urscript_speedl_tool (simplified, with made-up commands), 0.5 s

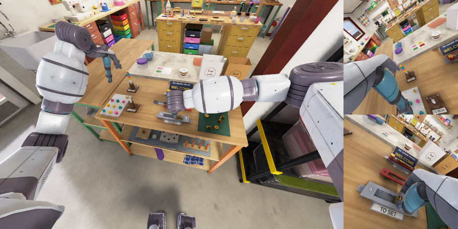R 29 590 467, -2 100 -4, 32 5 95, 4, tips 21 41 153, 24 75 155, 9 55 80. L -341 380 617, 0 100 0, -6 0 -100, 119, tips 21 13 152, 30 -130 154, 6 -130 154. Base. Camera 1478, 0 79 62, 100 0 0

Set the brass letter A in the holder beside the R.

right: speedl(in_tool([-0.002, -0.005, 0.011, -0.13, 0.02, 0.00]), a=5)
right: rq_move(255)
right: set_thumb([0.000, 0.000, 0.000])
right: set_index([0.000, 0.000, 0.000])
right: set_middle([0.000, 0.000, 0.000])
left: speedl(in_tool([0.000, 0.000, 0.000, 0.00, 0.00, 0.00]), a=5)
left: rq_move(0)
left: set_thumb([0.000, 0.000, 0.000])
left: set_index([0.000, 0.000, 0.000])
left: set_middle([0.000, 0.000, 0.000])
set_base([0.000, 0.000, 0.000])
